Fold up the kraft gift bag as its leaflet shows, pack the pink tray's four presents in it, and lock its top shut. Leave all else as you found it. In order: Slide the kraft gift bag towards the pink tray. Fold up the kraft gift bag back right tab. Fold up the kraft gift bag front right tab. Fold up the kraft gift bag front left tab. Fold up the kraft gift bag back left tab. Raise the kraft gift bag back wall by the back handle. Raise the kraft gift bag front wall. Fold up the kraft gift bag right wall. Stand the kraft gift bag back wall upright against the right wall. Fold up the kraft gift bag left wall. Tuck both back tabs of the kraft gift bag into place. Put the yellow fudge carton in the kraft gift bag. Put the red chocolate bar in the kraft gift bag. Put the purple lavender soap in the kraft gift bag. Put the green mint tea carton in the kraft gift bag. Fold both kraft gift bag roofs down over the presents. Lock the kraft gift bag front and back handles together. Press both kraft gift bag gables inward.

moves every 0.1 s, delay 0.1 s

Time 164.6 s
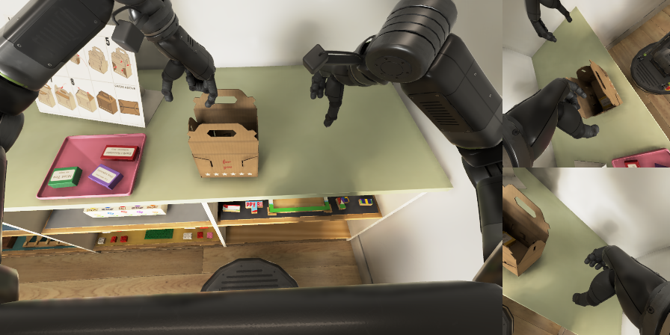C558 R538585343500600500488500599070t515504624i521589625m504590625r488590621l473592608e605578298 L461581346466594503408467479043t514493624i515413625m506456574r490460566l479461560e395557305 E498557

L444507507513478505500e461499468
L445507508513478505500
L446508508513478505500
L449511507513478505500
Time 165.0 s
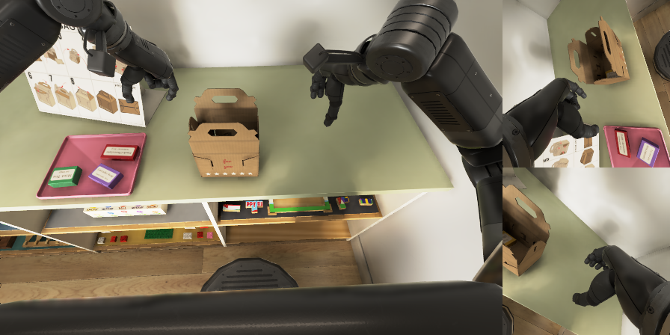C558 R538585343500600500488500599070t515504624i521589625m504590625r488590621l473592608e605578298 L439583350458590508422468446043t514493624i515413625m506456574r490460566l479461560e381557292 E498557

L452515506512479505500
L455520506512479505500
L459525506513478505500
L462532506513478505500
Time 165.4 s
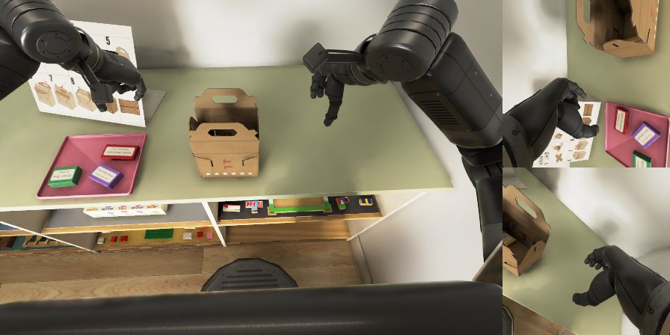C558 R538585344500600500488500599070t515504624i521589625m504590625r488590621l473592608e605578298 L420591353449586509445476420043t514493624i515413625m506456574r490460566l479461560e373560281 E498557

L467539505513479505500
L472546504512479505500
L476551504512479505500e501519494
L479553504513479505500e505522499
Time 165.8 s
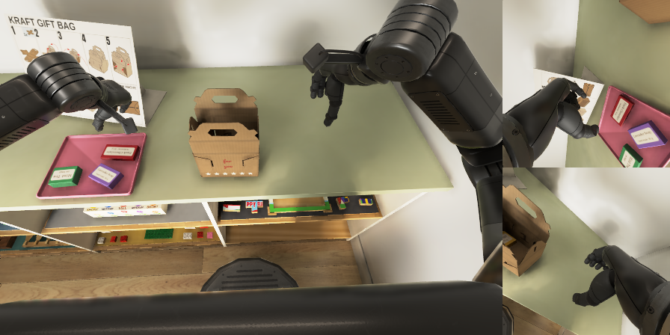C558 R538585344500600500488500599070t515504624i521589625m504590625r488590621l473592608e605578298 L407609356442581507472488405043t514493624i515413625m506456574r490460566l479461560e372567276 E498557

L479554504513479506500e508525502
L484543502510484504500
L492522501505492503500
L499504500502498501500
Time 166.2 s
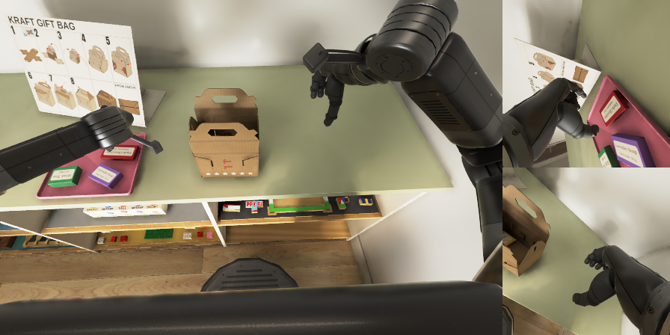C558 R538585343500600500488500599070t515504624i521589625m504590625r488590621l473592608e605577298 L400626357436577504494500400043t514493624i515413625m506456574r490460566l479461560e374575276 E498557

L501498499
hold
hold
hold
L500514500
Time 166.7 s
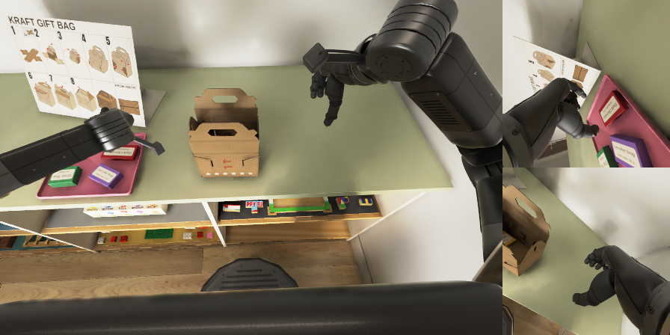C558 R538585344500600500488500599070t515504624i521589625m504590625r488590621l473592608e605577298 L400626357436577504494500400043t514493624i515413625m506456574r490460566l479461560e374575276 E498557

L500528499
L501534499
L501528499
L501523500
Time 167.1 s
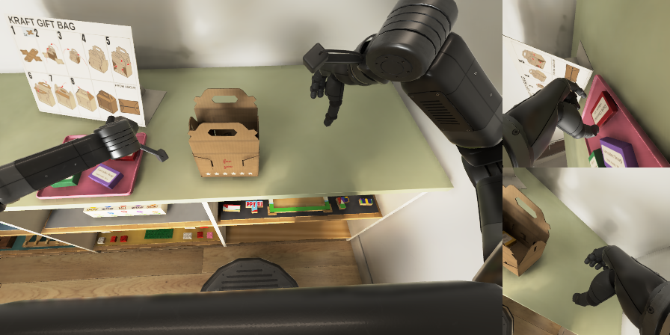C558 R538585344500600500488500599070t515504624i521589625m504590625r488590621l473592608e605578298 L400635357436577504494500400043t514493624i515413625m506456574r490460566l479461560e376579276 E498557

L500520499
L500511499
hold
hold
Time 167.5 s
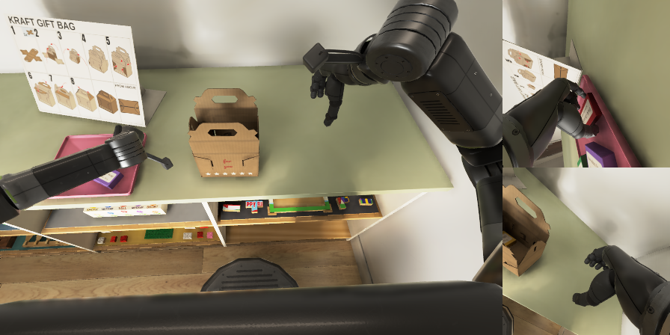C558 R538585344500600500488500599070t515504624i521589625m504590625r488590621l473592608e605577298 L400644357436577504494500400043t514493624i515413625m506456574r490460566l479461560e377582276 E498557

Lt501500500
hold
hold
L500499500500499500500
L501499500
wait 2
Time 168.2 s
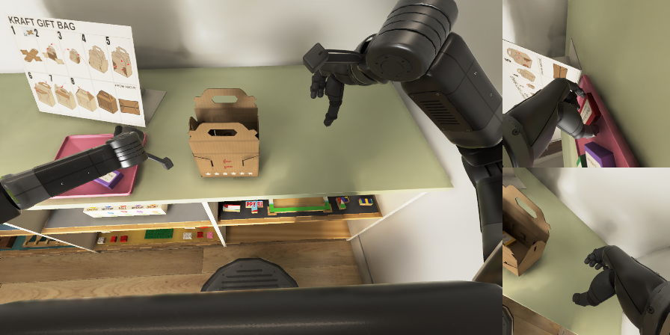C558 R538585344500600500488500599070t515504624i521589625m504590625r488590621l473592608e605577298 L400644357436577503495500400044t515493624i515413625m506456574r490460566l479461560e378582276 E498557

hold
Lt500495500i500505500
hold
Lt500495500i500505500
Lt500495500i500505500
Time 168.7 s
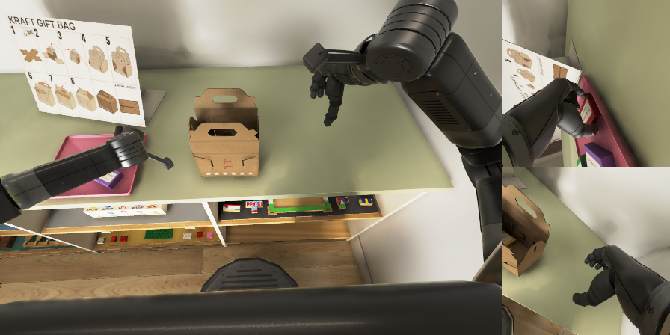C558 R538585344500600500488500599070t515504624i521589625m504590625r488590621l473592608e605577298 L401644357436577503495500400037t515489624i515418625m506456574r490460566l479461560e378582276 E498557

Li500505500
Lt500496500i500505500
Lt501499500i501502500
Lt501494500i501507500m500500499r500500498l500499498
Lt501489499i501511499m500500497r500500497l500500497
Lt501487499i501513498l501500497
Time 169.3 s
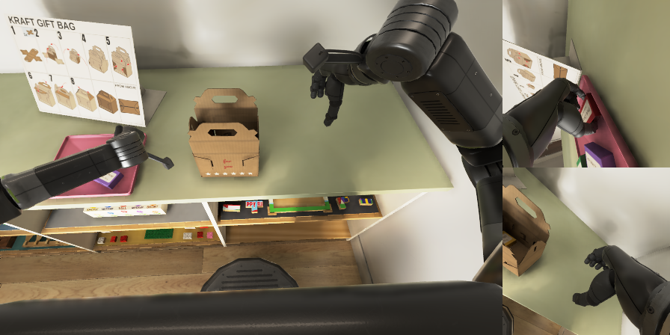C558 R538585344500600500488500599070t515504624i521589625m504590625r488590621l473592608e605577298 L401644357436577503495500400033t515487624i515422626m506456573r490460565l479461558e378582276 E498557

L500499499t501485498i501514498m500500497r500500497l501500497
Lm500500497r500500497
L500494499m500500497l500500498
L500487499m500500497r500500497l500500498
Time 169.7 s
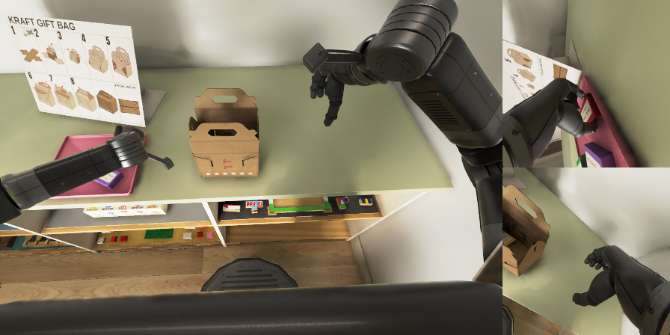C558 R538585344500600500488500599070t515504624i521589625m504590625r488590621l473592608e605578298 L401644357436577503495500400032t515486624i515422625m506456569r490460562l479461555e378582276 E498557

L501475499500501500500
L503465499499503499500m500500497r500500497l500499498e492482499
L508454498496508498500
L515445497492515496500m500500497r500499498l500499498
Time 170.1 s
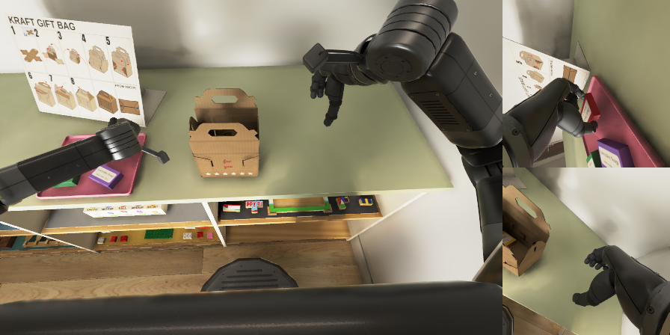C558 R538585344500600500488500599070t515504624i521589625m504590625r488590621l473592608e605578298 L401633357437577504492499400032t515486624i515422625m506456566r491460559l479460553e376579276 E498557

L520439496490520495500
L522436496489522494500
L523437495488523494500m500499499r499499499l500499499
L524437496487524494500
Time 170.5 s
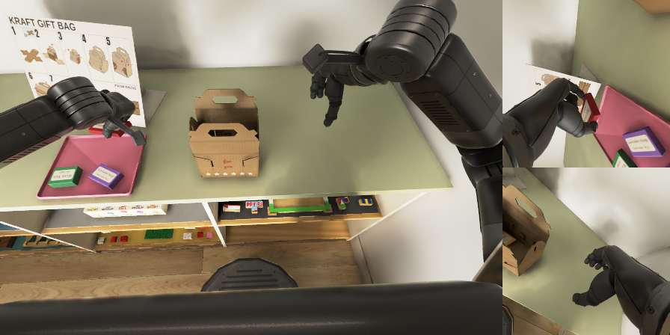C558 R538585344500600500488500599070t515504624i521589625m504590625r488590621l473592608e605578298 L411607355445583510461485409032t515486624i515422625m506456564r490459557l479459551e371565275 E498557

L527439495487524494500e503476513
L533444495487524494500r500499499e508478520
L540449494488523494500
L548456494488523493500
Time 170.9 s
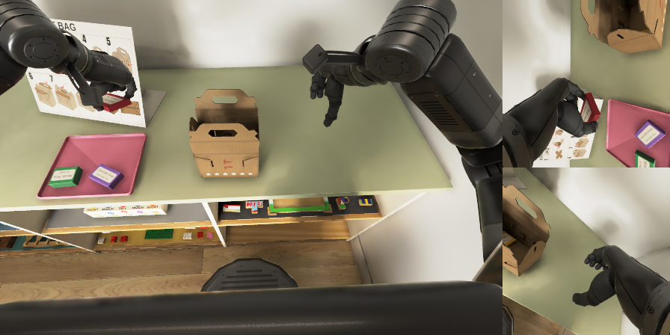C558 R538585344500600500488500599070t515504624i521589625m504590625r488590621l473592608e606578298 L421587354454588512435476428032t515486624i515422625m506455563r490458556l478459551e372558279 E498557

L555465493488523494500
L561475492488521494500
L565482491489520495500
L565488490490518495500e538493536
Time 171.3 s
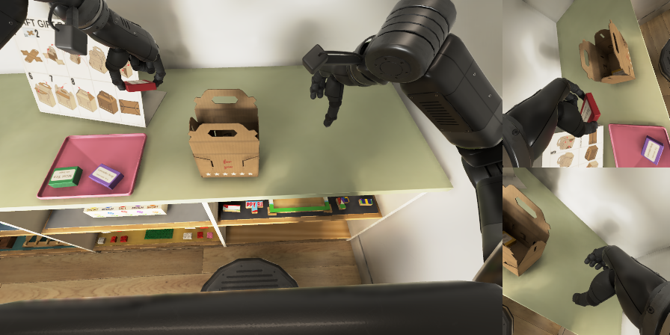C558 R538585344500600500488500599070t515504624i521589625m504590625r488590621l473592608e605578298 L447574350466594508413472459032t515486624i515422625m506455563r490458556l478459551e386553297 E498557

L566490490491518495500e539493533
L567491490491517495500
L566491491491517495500
L566491491491518495500
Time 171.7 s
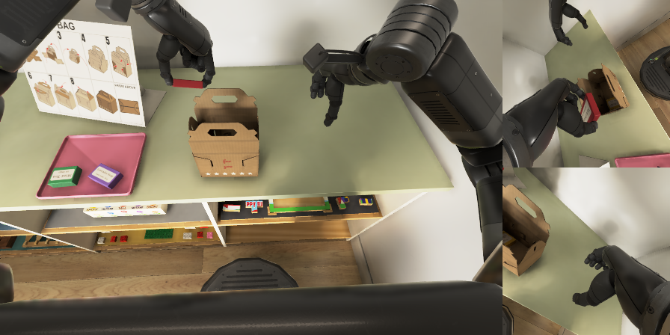C558 R538585343500600500488500599070t515504624i521589625m504590625r488590621l473592608e605577298 L474570346474596503404475486032t515486624i515422625m506455563r490458556l478459551e403550310 E498557

L552493492493514496500
L527496495
hold
L497499499500500499500t500486498i502514498r500499500
